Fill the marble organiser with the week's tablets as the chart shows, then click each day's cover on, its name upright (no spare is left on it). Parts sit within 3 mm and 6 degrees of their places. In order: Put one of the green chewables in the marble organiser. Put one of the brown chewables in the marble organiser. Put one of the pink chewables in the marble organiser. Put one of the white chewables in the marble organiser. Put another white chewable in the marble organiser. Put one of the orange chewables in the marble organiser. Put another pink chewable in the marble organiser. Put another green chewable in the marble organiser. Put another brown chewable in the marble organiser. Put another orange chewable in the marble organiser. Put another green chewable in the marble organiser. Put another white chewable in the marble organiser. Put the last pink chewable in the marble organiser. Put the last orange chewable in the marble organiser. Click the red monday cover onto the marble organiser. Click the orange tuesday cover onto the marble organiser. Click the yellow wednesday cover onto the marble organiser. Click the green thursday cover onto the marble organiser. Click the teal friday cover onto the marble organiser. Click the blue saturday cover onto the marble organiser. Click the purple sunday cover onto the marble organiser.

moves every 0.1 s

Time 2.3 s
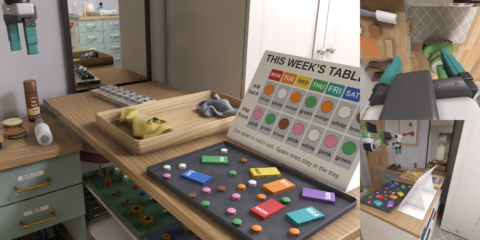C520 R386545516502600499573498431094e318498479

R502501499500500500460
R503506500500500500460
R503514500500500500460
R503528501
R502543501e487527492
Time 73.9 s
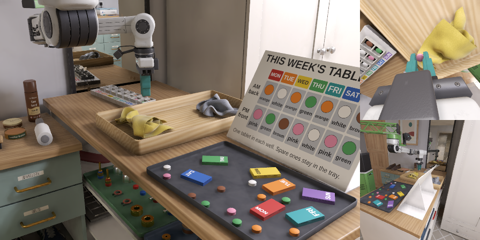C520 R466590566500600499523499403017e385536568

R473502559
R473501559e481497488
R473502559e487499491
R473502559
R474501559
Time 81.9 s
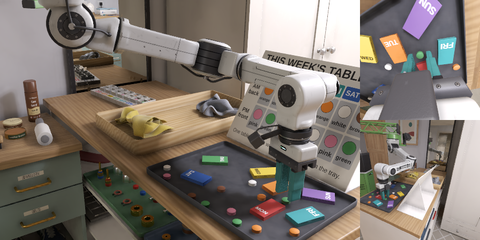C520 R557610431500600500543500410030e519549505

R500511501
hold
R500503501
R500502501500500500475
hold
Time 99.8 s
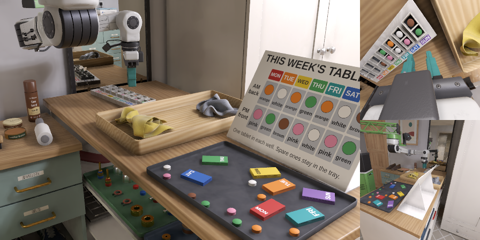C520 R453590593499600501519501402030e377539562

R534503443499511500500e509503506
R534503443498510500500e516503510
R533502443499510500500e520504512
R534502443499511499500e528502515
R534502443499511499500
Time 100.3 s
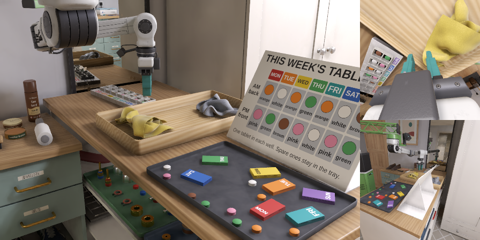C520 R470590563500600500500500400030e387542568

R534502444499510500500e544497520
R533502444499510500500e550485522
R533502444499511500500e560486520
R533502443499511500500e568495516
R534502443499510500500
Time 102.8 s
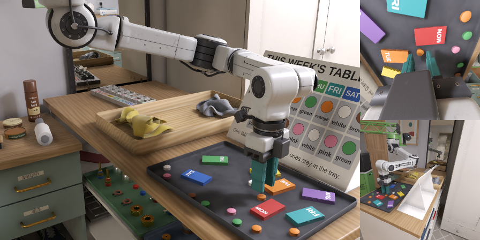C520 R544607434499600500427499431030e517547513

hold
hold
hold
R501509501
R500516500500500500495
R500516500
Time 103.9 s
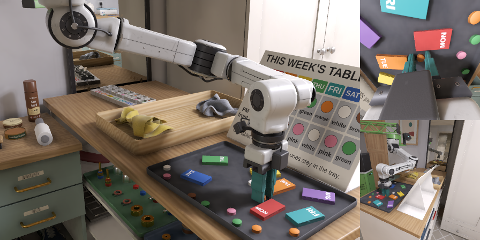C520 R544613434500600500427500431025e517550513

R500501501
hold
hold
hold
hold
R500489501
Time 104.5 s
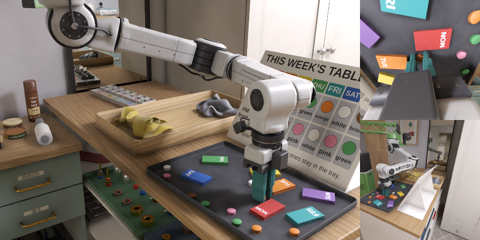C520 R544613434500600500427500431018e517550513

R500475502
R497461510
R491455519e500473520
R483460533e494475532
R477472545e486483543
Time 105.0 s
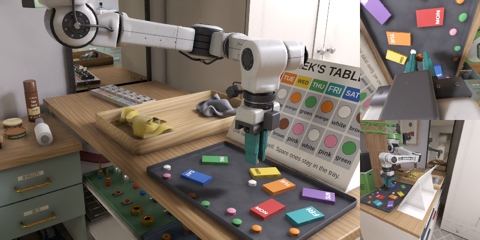C520 R539592444501600500427500431018e516540522

R473487554e478493549
R471497558e470499554
R470502560e464498555
R469502561
R469502560
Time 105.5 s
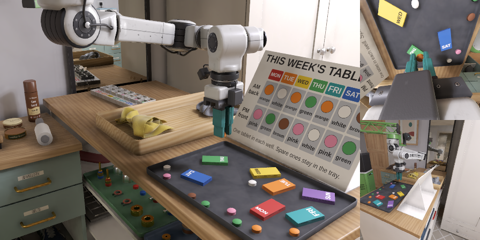C520 R523590474501600500427500431018e498540550

R469503560
R470503560
R470503561e436493542
R469503560
R469502560
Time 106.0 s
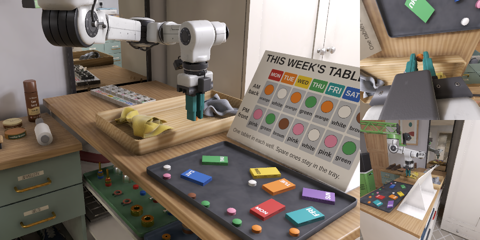C520 R506590505500600500427500431018e465540573

R470502560
R470502560
R470502560e423488509
R470502560
R470502559
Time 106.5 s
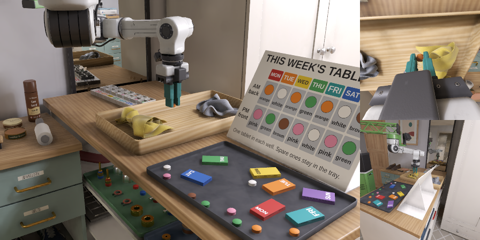C520 R490590536500600500427500431018e423537580

R469502559
R470502560
R470502560
R470502560
R470501560
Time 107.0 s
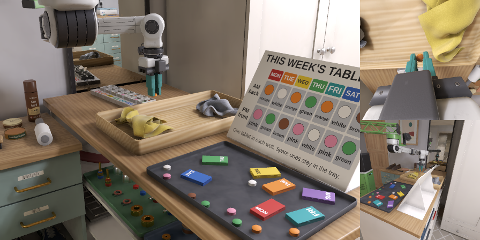C520 R473590567500600500427500431018e393535572

R470501559
R470502559e477500487
R470502560e482502489
R470502560e486497492
R470502560
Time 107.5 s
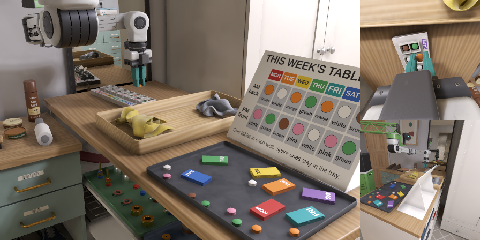C520 R458590595500600499427500431018e382536566

R471502560
R471502560
R471503559
R473509556
R476516551
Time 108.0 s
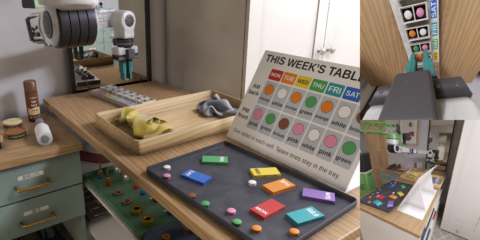C520 R440592627500600499427500431018e384535567

R482524539e512511505
R489529526
R496527514
R500521506
R501513502
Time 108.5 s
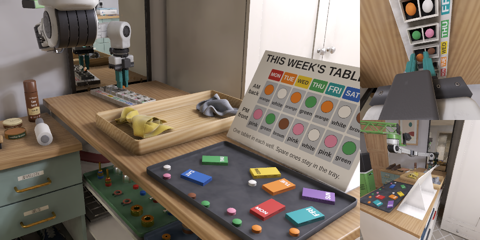C520 R435603637500600500427500431018e390542569

hold
hold
hold
R502505501
R502509501499500500512
R501508501
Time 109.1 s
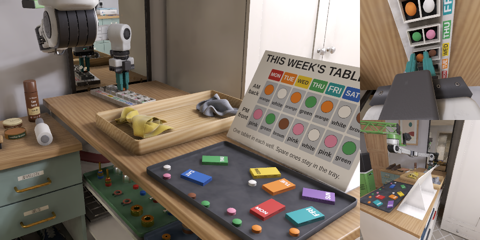C520 R436605637500600500427500431018e391543569

hold
hold
hold
hold
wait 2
R501491501
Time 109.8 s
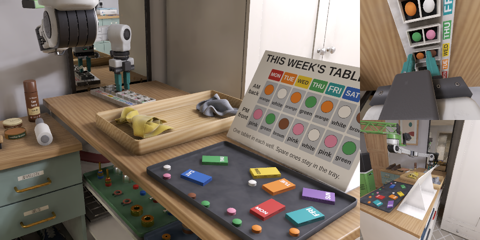C520 R436606637500600499427500431030e391543569

R502480500500499500500
R505469493500498500500
R510467483500496500500e486480497
R518475470500494500500e483484494
R524488459500491500500
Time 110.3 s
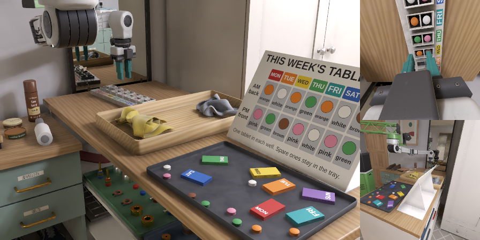C520 R440591630500600500431500427030e386537568

R529497450499489500500
R530500445499488500500
R531502443499488500500
R530502442499487500500e497504497
R530502442499487500500
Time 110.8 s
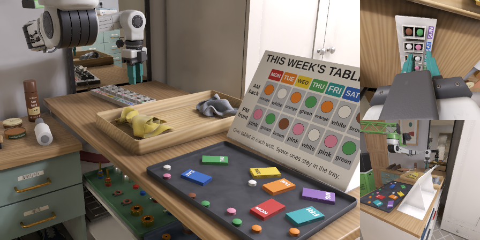C520 R455590601500600500448500414030e382541565

R529502442499488500500
R528503442499488500500e509501505
R528503442499487500500e511490509
R527502441499487500500e516492511
R527502440499488500500e525499513
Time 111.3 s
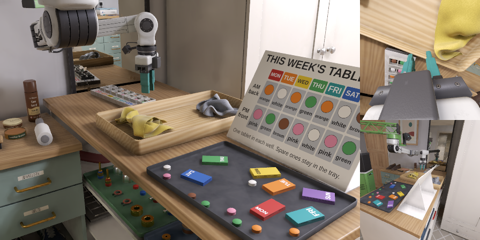C520 R470590570500600500469500405030e388541569

R526502440499488500500e531498515
R525502441499488500500e539489517
R524502441499487500500e546491517
R524502440499487500500e555500515
R523502440499488500500e562506512
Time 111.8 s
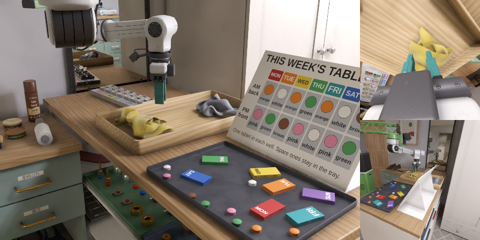C520 R482590538500600500491500400030e410541577

R522502440499488500500e571496509
R521502439499488500500e579487505
R521501439500487500500e585492498
R520501439500487500500e588503487
R520502439499487500500e587506477
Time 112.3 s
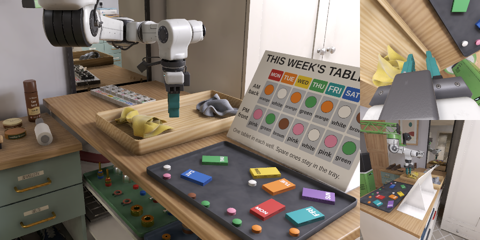C520 R493590506500600500513501401030e451540577

R519502439499488500500e585505468
R518501439499488500500e583490461
R517501438499487499500e579485452
R517501438500487499500e572492447
R516501438499488500500e563498439
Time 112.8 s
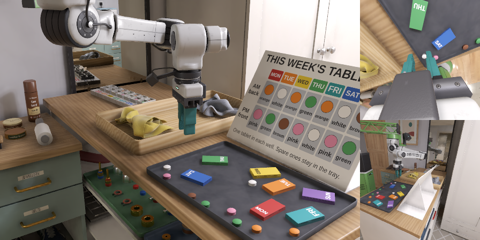C520 R503590473500600500535500406030e492539556

R516501438499488500500
R515502438499488500500
R514503438499487500500
R512510441499488500500
R511519447500490499500e522506443
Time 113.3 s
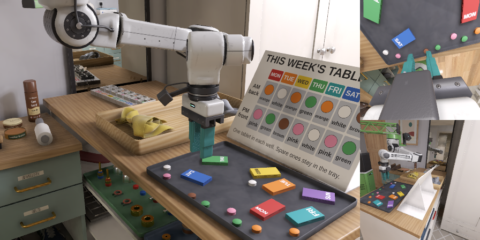C520 R510591440499600500555500417030e515542524

R509530460500492499500e513509457
R507536474499494499500e505514471
R504534488499497500500e500515486
R503526497e499510494
R502515501
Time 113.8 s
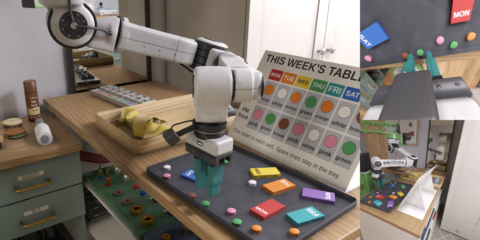C520 R512606427499600500562500422030e517549511

hold
hold
hold
R500510501
R499518501500500500496
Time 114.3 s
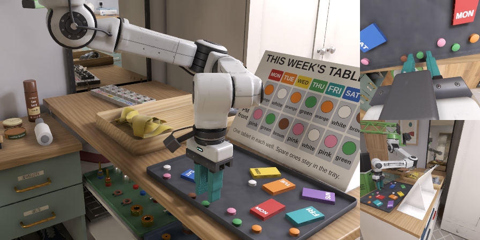C520 R512609427500600500562500422030e517551511

R499517501
R500511501
hold
hold
hold
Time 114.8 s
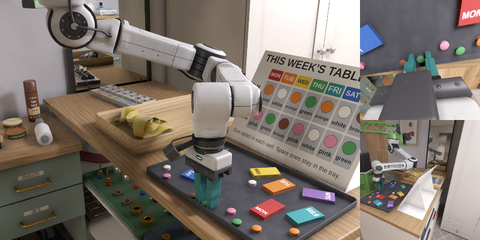C520 R512613427500600500562500422026e516553511

R501502500500500500475
hold
R500501501
hold
hold
hold
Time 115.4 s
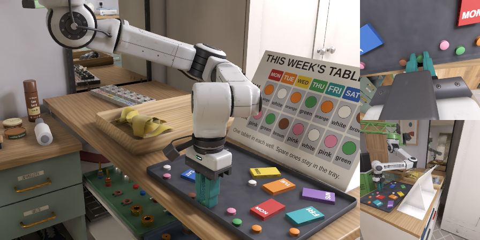C520 R512613427500600500562500422018e516553511

R501489501
R500475503e506482499
R498461511e506474506
R496455521e503473516
R493460537e496476531
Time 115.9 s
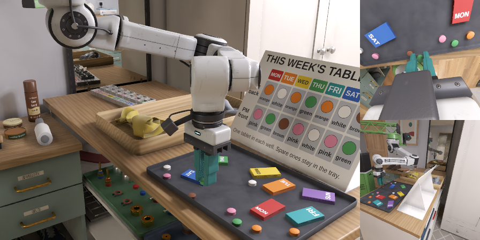C520 R511598432500600500562500422018e517545515

R489472550e488481544
R486486560
R484497565
R483502567
R482503567e452495560
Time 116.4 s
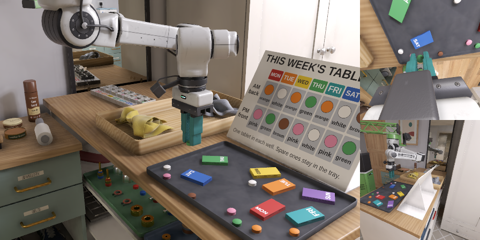C520 R504589458500600499562499422018e502542545

R481503566e444492559
R481503566e435491556
R480503566
R480502566
R479502565
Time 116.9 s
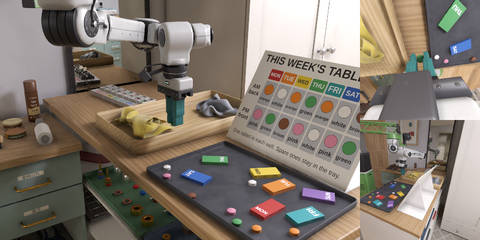C520 R493590495500600499562499422018e463540573

R478502564
R478502564e409486514
R478502564e410483505
R477502564
R476502563
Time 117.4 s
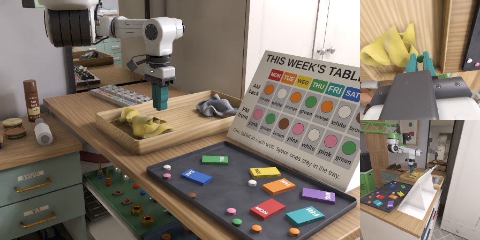C520 R482590525500600500562500422018e415535579

R475502563e431499481
R475502563e440503478
R474502562e449501478
R474502562
R473502562e467500481
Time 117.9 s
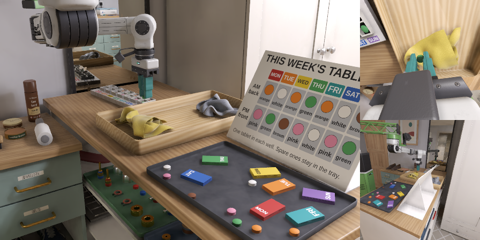C520 R466590561500600499562499422018e385536568

R473502561e473501483
R472502560e479498486
R471502561e484492490
R471502561
R470502561e495500496
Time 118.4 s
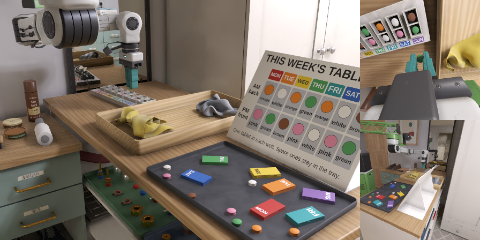C520 R452590589500600499562499422018e375536561

R470502560e499500499
R469502560e501493502
R469502560
R469503560
R471509556
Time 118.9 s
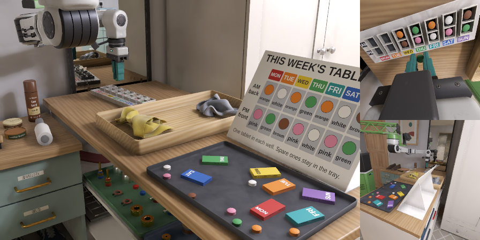C520 R433590623500600499562499422018e378535563

R474515550
R480524539e515512507
R487529527e513513506
R495528514
R500521506
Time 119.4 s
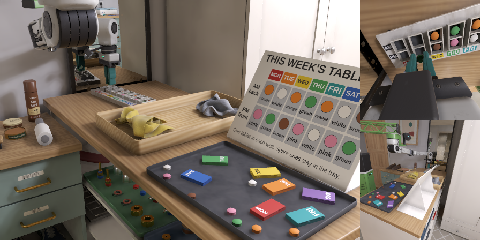C520 R422601640500600500562500422018e386541568

R502513502500500500500
hold
hold
hold
R503506501
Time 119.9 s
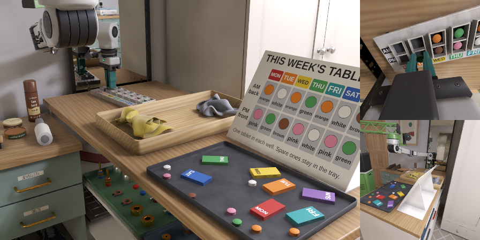C520 R422604641500600500562500422018e387542568

R503509501500500500512
R502508501
hold
R501502501
hold
hold
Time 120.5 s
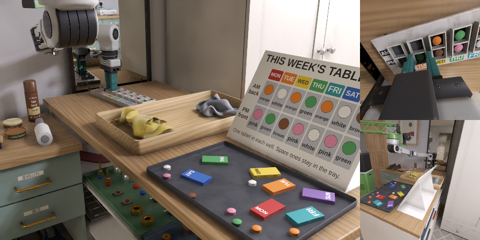C520 R423606640500600500562500422030e387543568

R501491501
R502479499
R506469493500501500500
R511467484500502500500
R519475472500504500500e481487491
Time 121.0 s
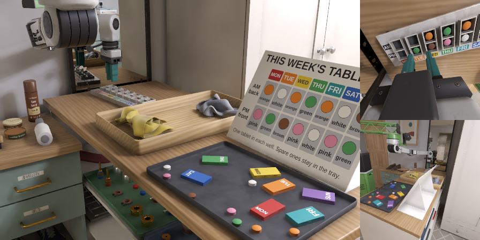C520 R425596638500600500561500421030e384539567

R525488460500505500500e480493489
R530497451499506501500e482500488
R533501447499507500500e486504490
R535503446499507500500e491504493
R535503445499507500500e494504495
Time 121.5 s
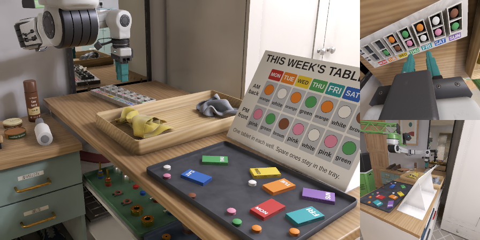C520 R441590612500600501552501414030e377539562

R535502445499507500500e498503498
R535503445499507500500
R535503445499507500500
R536502445499507500500
R536502446499507500500e519501512
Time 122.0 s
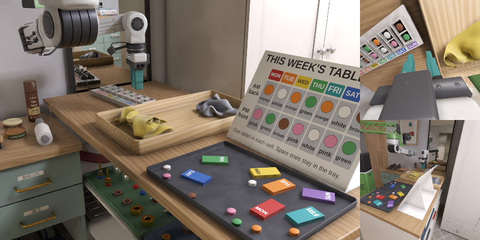C520 R459590583499600501541501409030e381543564

R535502446499507500500e521488516
R535502445499507499500e527485518
R535502445499507499500e535491519
R535503445499507500500
R535502445499507500500
